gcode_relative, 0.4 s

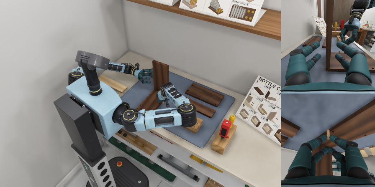R 475 -96 84, 27 41 -87, -83 56 0, 3, tips 19 -9 131, 19 11 131, -19 6 130, -19 -6 130. L 557 81 117, 14 -99 2, -99 -14 2, 40, tips 19 28 131, 19 -28 131, -19 -28 130, -19 28 131. Base. Camera -395 -849 1291, 47 53 -71, 69 -72 -8

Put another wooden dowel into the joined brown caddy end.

T1 G91 G1 X1.8 Y22.9 Z-19.4 A0.0 B0.0 C0.8 S0.0
T1 M100 (thumb) 0.0 1.1 -0.5
T1 M100 (index) 0.0 -1.2 -0.6
T1 M100 (middle) 0.0 -2.3 -1.2
T1 M100 (ring) 0.0 2.3 -1.1
T2 G91 G1 X0.0 Y0.3 Z0.0 A0.0 B0.0 C0.0 S39.8
